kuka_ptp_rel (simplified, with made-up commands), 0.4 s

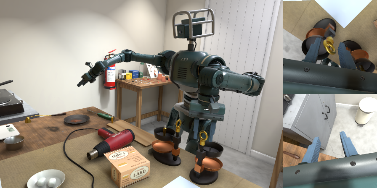R joints 98 46 -109 81 -131 76 93, 635 -411 1071, 49 -56 -67, -75 -66 1, 45. L joints 81 76 -70 71 -96 100 37, 435 576 1079, 0 0 -100, 69 -73 0, 40. Torso joints 468. Base. Camera 947 1052 1394, -46 -85 -25, -88 47 5

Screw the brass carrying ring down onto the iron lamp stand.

R: GRIP(45.2)
L: PTP_REL {A1 -0.57, A2 0.07, A3 0.74, A4 0.35, A5 -0.45, A6 0.09, A7 1.98}
L: GRIP(0.0)
